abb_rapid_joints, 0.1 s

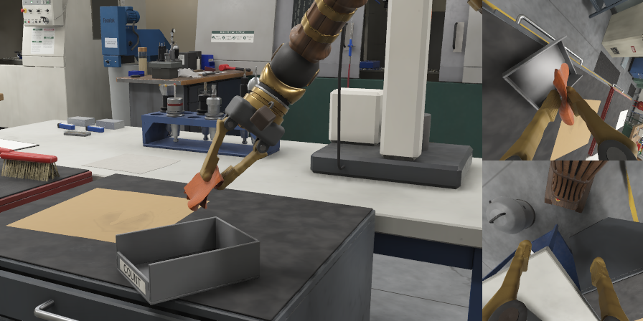R joints 128 9 68 105 124 69 -98, 364 15 1031, 0 0 -100, 0 100 0, 100. L joints 159 34 -15 102 -80 -50 22, 419 597 1033, 7 59 -80, 2 80 59, 8. Torso joints 377. Camera -406 832 1250, 92 -31 -22, -32 -95 0
T_ROB_R: MoveAbsJ [128.2,9.2,68.2,105.4,124.0,69.2,-97.5], vmax, fine, tool0;
T_ROB_R: g_MoveTo 100.0;
T_ROB_L: MoveAbsJ [158.5,34.2,-15.4,101.9,-80.3,-50.4,22.3], vmax, fine, tool0;
T_ROB_L: g_MoveTo 7.6;
Set_torso [377.2];

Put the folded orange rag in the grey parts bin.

T_ROB_R: MoveAbsJ [128.2,9.2,68.3,105.3,124.0,69.3,-97.6], vmax, fine, tool0;
T_ROB_L: MoveAbsJ [152.6,41.9,-14.0,84.3,-69.9,-57.7,12.6], vmax, fine, tool0;
T_ROB_L: g_MoveTo 4.8;
